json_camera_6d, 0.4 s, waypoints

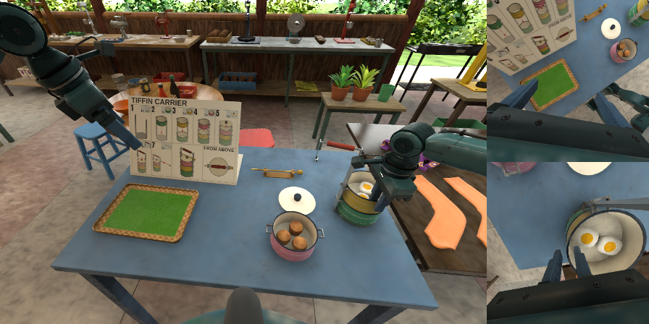R 365 112 571, 6 76 65, 4 -65 76, 23. L -255 -67 450, 31 56 77, 64 48 -60, 109. Base. Head 0 40. Camera 1390, 0 -77 -64
{"right": {"position": [0.365, 0.112, 0.571], "rotation": [-0.997, 0.016, 0.072, 0.044, -0.651, 0.758], "gripper": 0.023}, "left": {"position": [-0.255, -0.067, 0.450], "rotation": [0.709, -0.675, 0.206, 0.636, 0.485, -0.601], "gripper": 0.109}, "base": [0.000, 0.000, 0.000], "head": [0.001, 0.698]}

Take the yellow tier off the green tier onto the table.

{"right": {"position": [0.365, 0.111, 0.571], "rotation": [-0.997, 0.013, 0.070, 0.045, -0.651, 0.757], "gripper": 0.000}, "left": {"position": [-0.255, -0.066, 0.450], "rotation": [0.709, -0.675, 0.206, 0.636, 0.485, -0.601], "gripper": 0.109}, "base": [0.000, 0.000, 0.000], "head": [0.003, 0.698]}
